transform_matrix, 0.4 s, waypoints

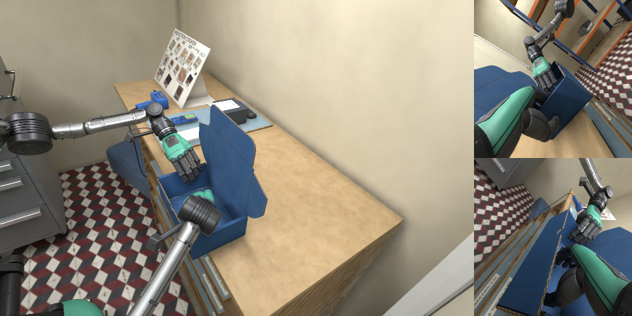R 574 -48 817, 36 2 -93, 4 100 3, 67, tips 10 7 124, 19 88 125, 4 89 125, -13 90 122, -27 90 109. L 592 114 839, 26 -39 -88, 12 92 -37, 14, tips 17 -40 120, 20 -69 126, 4 -68 126, -13 -67 123, -28 -67 110. Base. Camera 393 -429 1366, 45 65 -61, 85 -52 7
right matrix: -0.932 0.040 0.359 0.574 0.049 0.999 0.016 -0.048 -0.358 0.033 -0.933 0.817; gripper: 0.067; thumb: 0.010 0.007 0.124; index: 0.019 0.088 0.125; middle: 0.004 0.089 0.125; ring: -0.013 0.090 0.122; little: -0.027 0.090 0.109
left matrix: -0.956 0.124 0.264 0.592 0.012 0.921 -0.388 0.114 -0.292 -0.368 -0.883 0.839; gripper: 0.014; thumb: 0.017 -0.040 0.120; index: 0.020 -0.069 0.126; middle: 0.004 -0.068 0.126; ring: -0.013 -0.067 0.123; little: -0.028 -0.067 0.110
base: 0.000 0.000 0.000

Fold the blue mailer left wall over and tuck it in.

right matrix: -0.939 0.036 0.343 0.575 0.043 0.999 0.014 -0.050 -0.343 0.028 -0.939 0.803; gripper: 0.068; thumb: 0.015 0.006 0.125; index: 0.021 0.089 0.125; little: -0.027 0.092 0.108
left matrix: -0.960 0.065 0.274 0.597 -0.008 0.966 -0.258 0.113 -0.281 -0.250 -0.927 0.827; gripper: 0.000; thumb: 0.019 -0.064 0.108; index: 0.020 -0.046 0.118; middle: 0.005 -0.057 0.122; ring: -0.013 -0.059 0.120; little: -0.027 -0.063 0.109
